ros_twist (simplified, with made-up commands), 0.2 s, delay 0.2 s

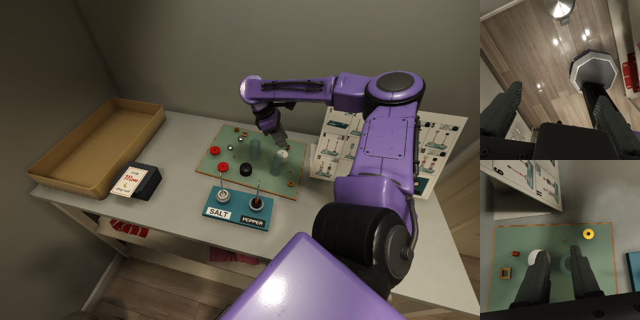R 389 -523 172, -44 -31 -84, -59 81 1, 28. L 364 434 458, 0 0 -100, 0 -100 0, 94. Base. Head -43 50. Camera 106 -53 683, 47 -45 -76, -69 -73 0

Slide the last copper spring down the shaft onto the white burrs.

right_twist: {linear: {x: 0.054, y: -0.162, z: -0.131}, angular: {x: 0.09, y: -0.16, z: -0.39}}
right_gripper: {position: 0.028}
left_twist: {linear: {x: 0.000, y: 0.000, z: 0.000}, angular: {x: 0.00, y: 0.00, z: 0.00}}
left_gripper: {position: 0.094}
cmd_vel: {linear: {x: 0.000, y: 0.000}, angular: {z: 0.00}}
head: {pan: 0.00, tilt: 0.00}
